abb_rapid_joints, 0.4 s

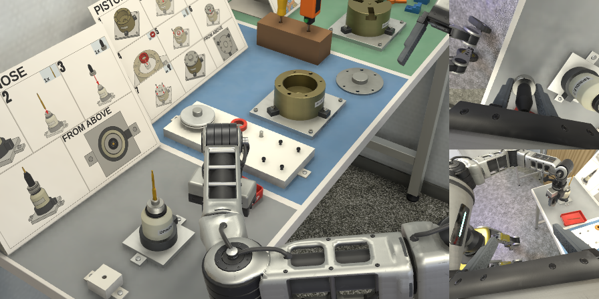R joints 76 47 -28 131 -61 86 -2, 276 -78 1197, 3 74 -67, 100 2 6, 110. L joints 77 45 -81 92 -99 90 158, 483 222 907, 0 0 -100, 93 37 0, 42. Torso joints 411. Camera -112 851 1815, 53 -56 -64, -73 -68 -1
T_ROB_R: MoveAbsJ [76.0,46.9,-28.2,130.8,-61.0,86.1,-2.2], vmax, fine, tool0;
T_ROB_R: g_MoveTo 110.0;
T_ROB_L: MoveAbsJ [77.4,44.7,-81.4,92.1,-99.1,90.0,158.4], vmax, fine, tool0;
T_ROB_L: g_MoveTo 42.2;
Set_torso [411.1];

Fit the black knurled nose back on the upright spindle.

T_ROB_R: MoveAbsJ [77.0,46.5,-28.2,130.1,-60.6,86.5,-1.8], vmax, fine, tool0;
T_ROB_L: MoveAbsJ [89.5,44.2,-78.3,91.3,-90.4,101.2,164.7], vmax, fine, tool0;
T_ROB_L: g_MoveTo 30.1;
Set_torso [406.0];
